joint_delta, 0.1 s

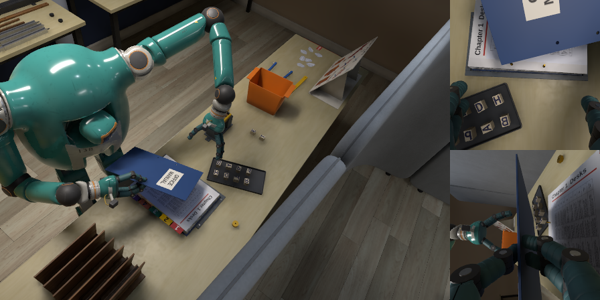R joints 10 8 -18 130 60 -66 127, 336 56 182, 27 94 -23, 13 -27 -95, 0, tips 0 -10 144, 12 3 145, -12 5 145. L joints 67 112 -73 127 -65 50 -145, 331 343 174, 9 -36 -93, -97 -22 -1, 126, tips 0 75 145, 12 -74 147, -12 -74 147. Torso joints 466. Base. Camera 870 -216 1152, -38 49 -78, 65 75 15

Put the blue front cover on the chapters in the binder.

R412443479436527623417500t500528482i500479488m500478487 L500499500499500500500500 B500500500
